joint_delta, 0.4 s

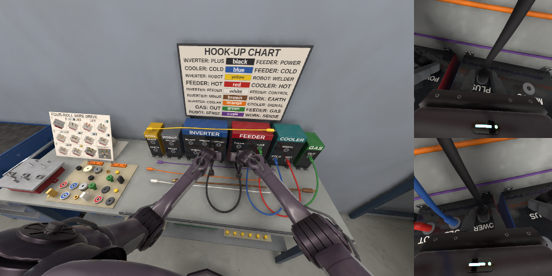R joints 48 -1 -49 41 -19 -36 58, 722 36 948, 60 24 -76, -21 97 14, 36. L joints 23 6 -19 71 3 -53 32, 691 169 949, 64 3 -76, -21 97 -14, 35. Torso joints 890. Base. Camera 137 28 1609, 71 24 -66, 32 -95 0

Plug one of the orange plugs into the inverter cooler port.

R478528503573488465514500 L484506497542505475499501
